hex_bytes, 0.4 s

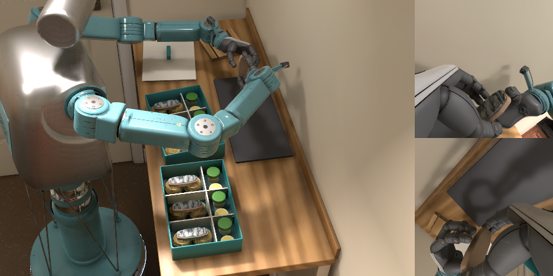R 123 1196 1506, -32 -3 95, -4 100 2, 80, tips 15 1 125, 21 95 125, 4 96 125. L 121 1196 1517, 3 4 -100, -100 -4 -3, 44, tips 15 -17 124, 21 -76 125, 4 -76 126. Base. Camera 1386, 0 71 70, 100 0 0

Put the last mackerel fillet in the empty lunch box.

8008008008008008005318008008008008008008008008008077FB7FC8008008009577FE7C980080082180080082E801800800800
